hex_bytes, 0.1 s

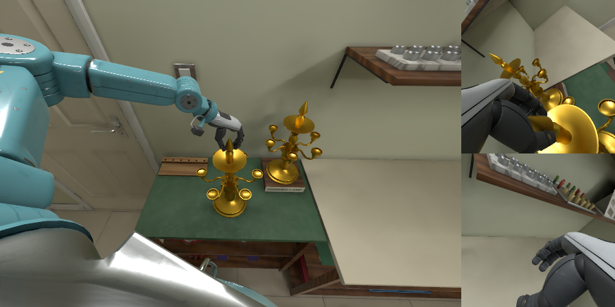R 486 197 172, -8 99 10, 76 0 65, 52, tips 15 13 124, 24 80 125, 6 80 125. L -4 398 419, 0 100 0, -94 0 -35, 24, tips 18 -27 124, 24 -66 126, 6 -66 125. Base. Camera 780, 0 72 69, 100 0 0

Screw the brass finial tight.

80080080080080080074A8008008008008008008008008008008008007FD800975E87800800800800800800800800800800800800
